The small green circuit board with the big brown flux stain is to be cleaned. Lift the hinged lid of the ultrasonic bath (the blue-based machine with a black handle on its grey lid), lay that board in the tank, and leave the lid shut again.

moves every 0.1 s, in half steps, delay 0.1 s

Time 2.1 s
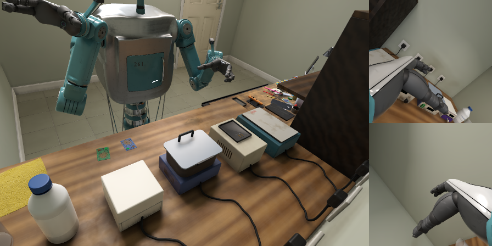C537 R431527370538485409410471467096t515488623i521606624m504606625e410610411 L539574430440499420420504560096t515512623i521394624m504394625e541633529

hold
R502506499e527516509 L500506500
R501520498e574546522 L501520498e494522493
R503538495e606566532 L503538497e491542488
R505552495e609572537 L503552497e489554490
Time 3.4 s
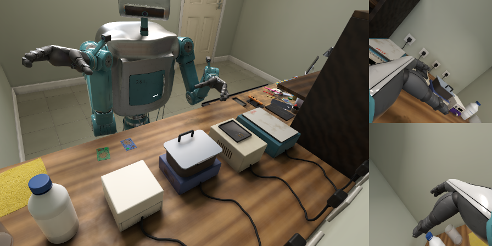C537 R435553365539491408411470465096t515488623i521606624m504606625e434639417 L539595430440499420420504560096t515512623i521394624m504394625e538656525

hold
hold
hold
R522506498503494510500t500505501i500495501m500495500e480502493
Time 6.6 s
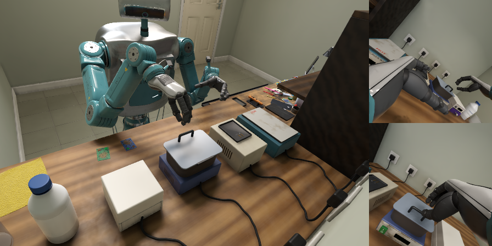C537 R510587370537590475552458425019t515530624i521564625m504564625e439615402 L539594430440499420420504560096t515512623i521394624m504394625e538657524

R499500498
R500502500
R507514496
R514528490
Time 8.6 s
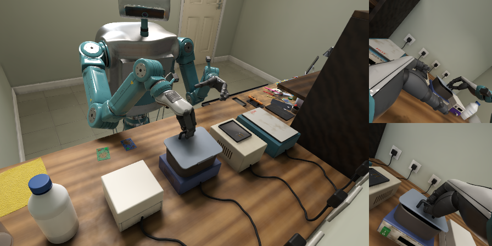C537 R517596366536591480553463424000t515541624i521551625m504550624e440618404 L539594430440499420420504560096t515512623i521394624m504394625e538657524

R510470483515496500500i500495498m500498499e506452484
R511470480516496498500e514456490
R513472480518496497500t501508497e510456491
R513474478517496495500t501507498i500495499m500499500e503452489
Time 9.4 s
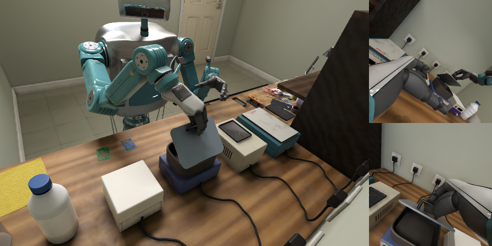C537 R522585358539592506556481419000t515542623i521552625m504549625e444598399 L539595430440499420420504560096t515512623i521394624m504394625e538657524

R518486473521498492500i500494498
R517488471520498490500
R519490470520498490500
R519494472520498490500
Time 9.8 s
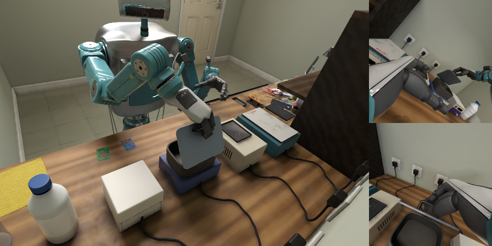C537 R526583352544587521557491418000t515542623i521552625m504549624e448589400 L539595430440499420420504560096t515512623i521394624m504394625e538657524

R516496475516500492500
R512498482513500494500
R506498490
hold
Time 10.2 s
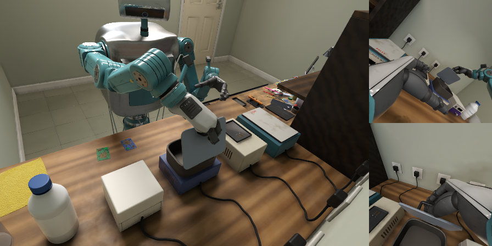C537 R529582348548582532557498418000t515542623i521551625m504549624e451576403 L539594430440499420420504560096t515512623i521394624m504394625e538657524

R501500498
hold
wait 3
R501500498t501504499i500497499m500499500
R503500495499500498500t500499500i500499500m500499500
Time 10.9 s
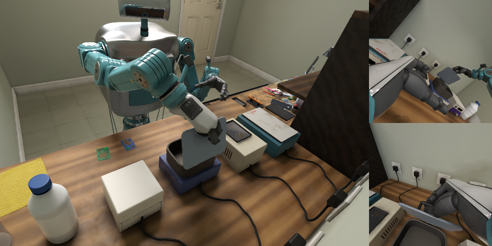C537 R530582348548582531557498418000t515541624i521551625m504548624e451574404 L539594430440499420420504560096t515512623i521394624m504394625e538657524

R505496495497500497500i500501500m500501500
R503494495495500497500t500499500i500502500m500503500
R503492497495500497500t500499499i500503500m500504500
R501490496495502495500t501499499i500504500m500504500
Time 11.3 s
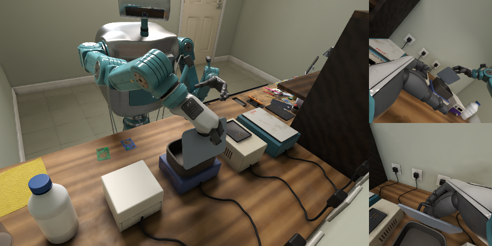C537 R530581347549582530557495418000t514537624i521552625m504550624e452573404 L539595430440499420420504560096t515512623i521394624m504394625e538657524

R501488498492502494500t502495499i500508500m500510500
R501488498492500494500t503495500m500509501
R501486498492500494500t503497499
R501486496490500492500
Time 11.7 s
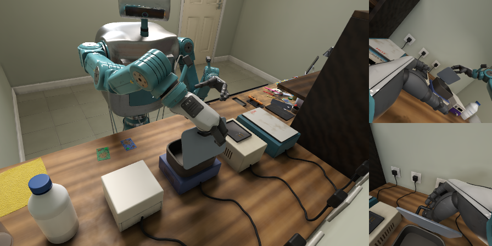C537 R531579346552581525557489418017t513528625i521560625m504560625e451577403 L539595430440499420420504560096t515512623i521394624m504394625e538657524

R503486495490500492500t504502499
R499482498489500490500t505505499m500501500
R495470505487500489500t505508499
R492460510485500490500t506511498
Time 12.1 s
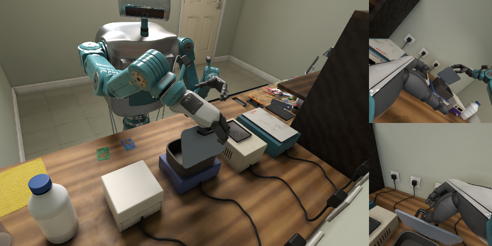C537 R532577345557580519556479420024t512521625i521561625m504561625e450581402 L539595430440499420420504560096t515512623i521394624m504394625e538657524

R490452515483500490500t507514498
R484450525481498491500t508513497i500505500m500504500
R472458536479496497500t508509497i500511500m500510500e474528488
R461474550475494509500t507504497i500512500m500512500e465528484
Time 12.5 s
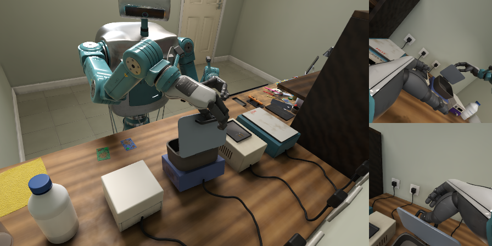C537 R529568349562578509554465424023t516525625i521563625m504564625e447588400 L539595430440499420420504560096t515512623i521394624m504394625e538657524

R453498558474492517500t499493500
R447508558473490522500t496494501i500502500m500502500
R434518555475490523500t496491501i500505500m500505500
R423528553476490525500t498487501i500510500m500510500
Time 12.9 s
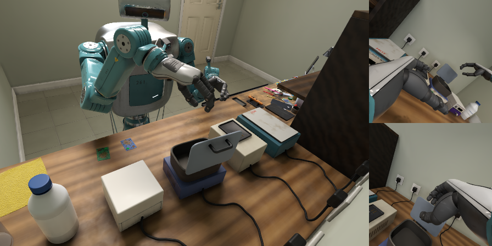C537 R518566360553585495563457435036t517522624i521573625m504573625e440594397 L539595430440499420420504560096t515512623i521394624m504394625e539657524

R415538547475490523500i500510500m500510500
R412544544475490523500
R414542541477490523500i500503500
R421538538480492520500
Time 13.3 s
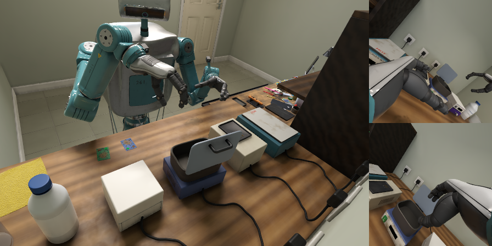C537 R500574370540589480573456448058t516510624i521583625m504584625e427602395 L539595430440499420420504560096t515512623i521394624m504394625e539657524

R439532529486494516500
R457522518491496513500
R477514508
hold
